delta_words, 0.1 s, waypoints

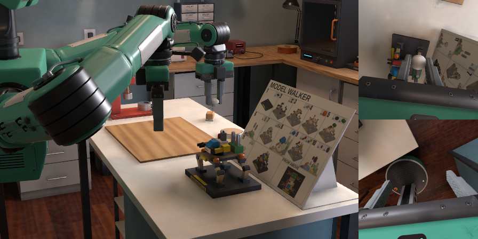R -51 315 1085, 0 100 0, 7 0 -100, 110. L 107 398 1555, 0 100 0, 91 0 41, 28. Base. Camera 1425, 0 28 96, 100 1 0

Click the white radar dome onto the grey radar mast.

R right 0 L right 15 down 9 near 93 cw 1 close 28 B500500499
